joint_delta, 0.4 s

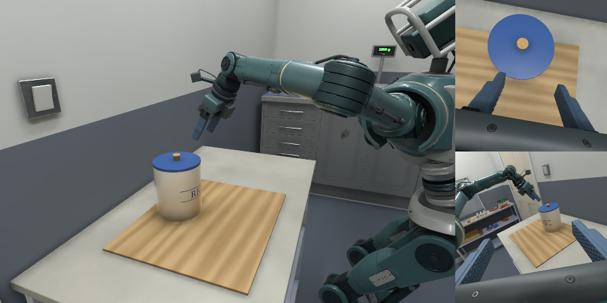R joints 38 24 -2 121 -78 77 -18, 401 -84 375, 11 99 -7, 99 -12 -6, 110. L joints -11 109 18 100 -86 68 34, 480 489 277, 47 13 -87, 28 -96 2, 70. Torso joints 363. Base. Camera -101 1012 505, 64 -69 -35, -73 -68 0

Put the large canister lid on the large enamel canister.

L622439456589455585540500 B500500500
